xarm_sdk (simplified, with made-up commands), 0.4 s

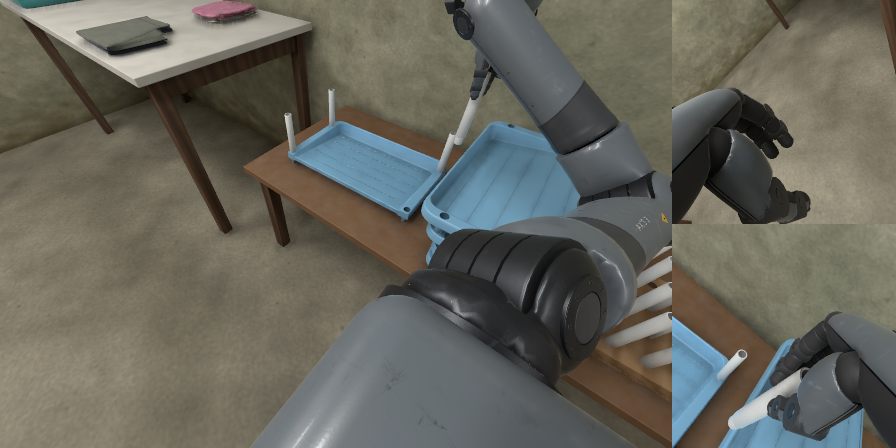R 246 -702 873, 0 1 -100, 10 -100 -1, 11, tips 16 33 122, 25 60 125, 6 62 124, -14 43 57. L 650 215 825, -1 0 -100, -99 16 1, 46, tips 17 -16 123, 26 -78 124, 6 -78 124, -15 -79 121. Base. Head -50 50. Camera 100 -59 1126, 41 -49 -77, -77 -64 0
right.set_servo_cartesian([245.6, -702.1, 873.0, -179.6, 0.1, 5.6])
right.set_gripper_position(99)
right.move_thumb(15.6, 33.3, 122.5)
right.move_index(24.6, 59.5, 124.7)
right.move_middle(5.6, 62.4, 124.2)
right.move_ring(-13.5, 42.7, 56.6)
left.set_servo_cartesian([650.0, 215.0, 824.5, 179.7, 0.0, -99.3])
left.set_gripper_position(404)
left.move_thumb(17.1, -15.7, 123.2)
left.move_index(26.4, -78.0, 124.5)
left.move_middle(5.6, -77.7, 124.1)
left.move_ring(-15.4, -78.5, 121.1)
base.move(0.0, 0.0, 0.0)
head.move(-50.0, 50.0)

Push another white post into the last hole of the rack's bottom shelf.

right.set_servo_cartesian([268.5, -642.7, 826.1, -179.5, -0.1, -6.4])
right.set_gripper_position(0)
right.move_thumb(26.0, 80.1, 92.6)
right.move_index(22.6, 31.5, 110.6)
right.move_middle(5.6, 36.5, 109.2)
right.move_ring(-13.3, 42.0, 56.3)
left.set_servo_cartesian([649.9, 215.2, 825.2, 179.7, 0.0, -99.3])
left.set_gripper_position(406)
left.move_thumb(17.1, -15.4, 123.3)
left.move_index(26.0, -78.2, 124.5)
left.move_middle(5.6, -77.8, 124.2)
left.move_ring(-15.7, -78.3, 121.1)
